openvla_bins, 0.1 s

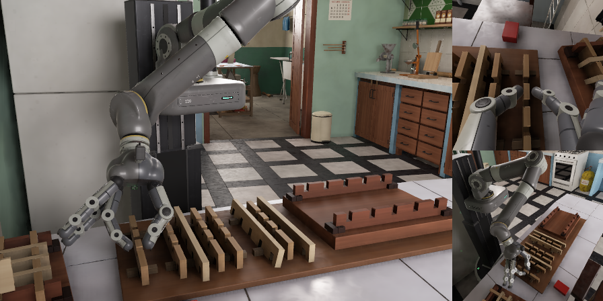R -167 166 780, 11 91 -40, -97 0 -26, 15, tips 0 -21 176, 30 125 157, 0 18 178, -30 125 157. Base. Camera 415, 0 -97 -26

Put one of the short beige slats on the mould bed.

128 128 128 128 128 128 15 128 133 128 128 128 128 128 124 128 128 128 128 128 128 128
